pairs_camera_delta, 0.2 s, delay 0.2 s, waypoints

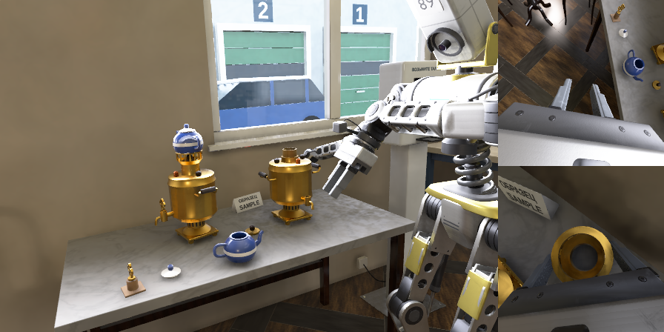R 197 117 1707, -51 80 32, 23 -23 94, 102. L 201 58 822, -54 83 12, -11 -22 97, 36. Base. Camera 565, -6 -97 -22

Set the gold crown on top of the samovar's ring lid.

R: position x=+0 y=+0 z=+0 rotation rx=-0.2 ry=-0.2 rz=-0.2 grip=-10 | L: position x=+0 y=+0 z=+0 | base forward=+0 left=+0 turn_left=+0.0
